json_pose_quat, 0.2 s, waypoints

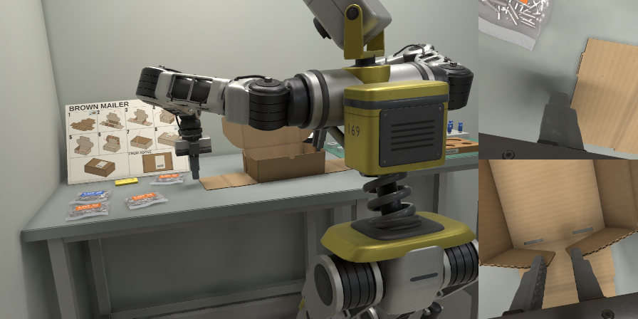R 515 -102 85, 0 21 -98, 100 2 0, 29. L 507 327 34, 0 0 -100, -1 -100 0, 0. Base. Camera -792 493 386, 95 -23 -23, -25 -97 -7
{"right": {"position": [0.515, -0.102, 0.085], "rotation": [0.073, -0.698, -0.709, -0.074], "gripper": 0.029}, "left": {"position": [0.507, 0.327, 0.034], "rotation": [0.001, 1.000, -0.006, 0.001], "gripper": 0.000}, "base": [0.000, 0.000, 0.000]}

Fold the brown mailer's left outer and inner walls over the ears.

{"right": {"position": [0.514, -0.102, 0.080], "rotation": [0.071, -0.696, -0.710, -0.075], "gripper": 0.030}, "left": {"position": [0.508, 0.328, 0.014], "rotation": [0.001, 1.000, 0.007, 0.001]}, "base": [-0.001, 0.000, 0.001]}
